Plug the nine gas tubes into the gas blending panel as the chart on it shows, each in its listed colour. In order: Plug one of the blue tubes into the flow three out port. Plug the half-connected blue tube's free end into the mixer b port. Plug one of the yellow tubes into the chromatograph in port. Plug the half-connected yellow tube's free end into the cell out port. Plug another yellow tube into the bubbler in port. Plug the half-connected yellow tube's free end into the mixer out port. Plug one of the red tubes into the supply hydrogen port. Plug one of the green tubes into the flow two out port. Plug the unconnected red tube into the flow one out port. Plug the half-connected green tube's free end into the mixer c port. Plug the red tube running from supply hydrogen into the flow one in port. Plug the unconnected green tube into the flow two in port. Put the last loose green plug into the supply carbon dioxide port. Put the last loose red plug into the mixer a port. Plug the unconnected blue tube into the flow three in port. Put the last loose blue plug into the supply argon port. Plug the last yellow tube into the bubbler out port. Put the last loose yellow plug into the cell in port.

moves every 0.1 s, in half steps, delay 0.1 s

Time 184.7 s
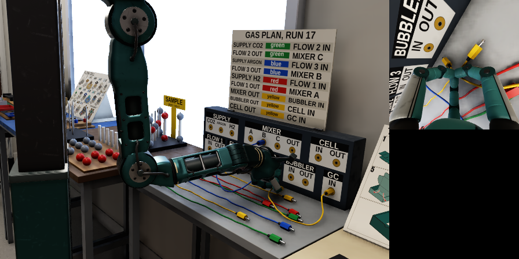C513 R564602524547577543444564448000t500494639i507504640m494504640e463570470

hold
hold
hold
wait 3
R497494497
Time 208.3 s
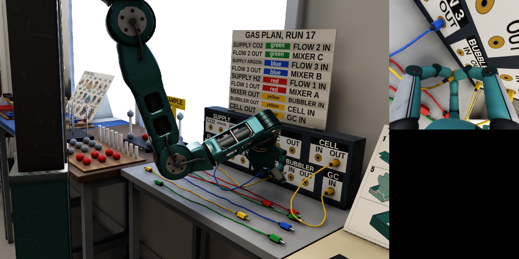C513 R568593526555567550583463457010t500486637i506504633m484509637e488565475

R525532528502468496500i499499500m509492493
R520526525i499499500m509492493
R510516515t500507494i499499500m509492493
R501504504500500500500i500499501m509492493
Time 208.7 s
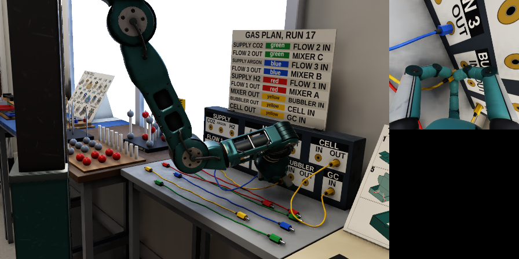C513 R572598532549565558587462469010t500486637i506504633m484509637e495562477

Rt500506496i503501503m506494495
Ri503501503m506494495
Ri503501503m506493495
R504500502500498500500t500506495i501500502m506493495
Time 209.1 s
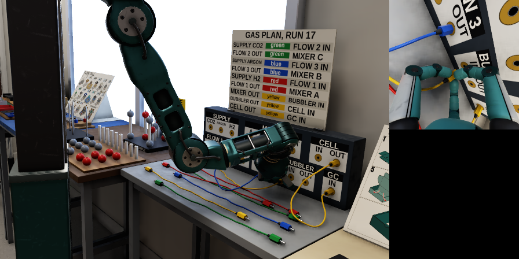C513 R572598532549565558587462469012t500486637i508505635m484509637e495562477

R511498506500496500500i500499501m506494495
R514498509500494500500i500499500m506494495
R511500509i500499500m506494495
R508500506i500499500m506494495
